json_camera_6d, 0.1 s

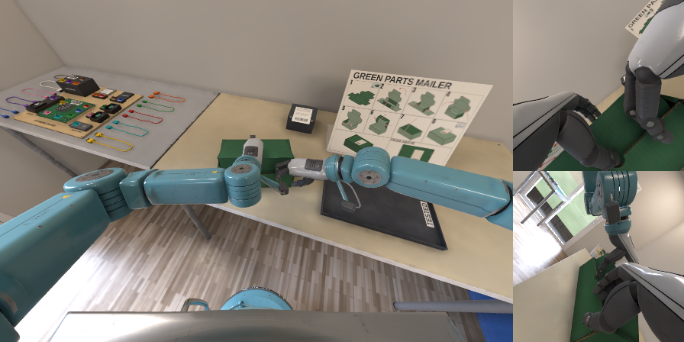R 95 28 527, -27 35 90, -90 -43 -10, 36, tips 15 21 124, 21 73 125, 4 72 125. L -2 -37 545, 2 20 98, -4 98 -20, 69, tips 15 -6 124, 21 -90 125, 4 -89 125. Base. Head 0 52. Camera 1319, 0 -62 -79
{"right": {"position": [0.095, 0.028, 0.527], "rotation": [-0.345, 0.832, -0.434, -0.899, -0.426, -0.103], "gripper": 0.036, "thumb": [0.015, 0.021, 0.124], "index": [0.021, 0.073, 0.125], "middle": [0.004, 0.072, 0.125]}, "left": {"position": [-0.002, -0.037, 0.545], "rotation": [0.999, 0.030, -0.029, -0.035, 0.979, -0.199], "gripper": 0.069, "thumb": [0.015, -0.006, 0.124], "index": [0.021, -0.090, 0.125], "middle": [0.004, -0.089, 0.125]}, "base": [0.000, 0.000, 0.000], "head": [0.001, 0.905]}

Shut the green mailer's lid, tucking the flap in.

{"right": {"position": [0.140, 0.029, 0.495], "rotation": [-0.464, 0.754, -0.465, -0.836, -0.547, -0.053], "gripper": 0.036, "thumb": [0.015, 0.021, 0.124], "index": [0.021, 0.073, 0.125], "middle": [0.004, 0.070, 0.125]}, "left": {"position": [-0.003, -0.029, 0.541], "rotation": [0.999, 0.035, -0.023, -0.039, 0.974, -0.225], "gripper": 0.078, "thumb": [0.015, 0.000, 0.124], "index": [0.021, -0.097, 0.125], "middle": [0.004, -0.097, 0.125]}, "base": [0.000, 0.000, 0.000], "head": [0.001, 0.905]}
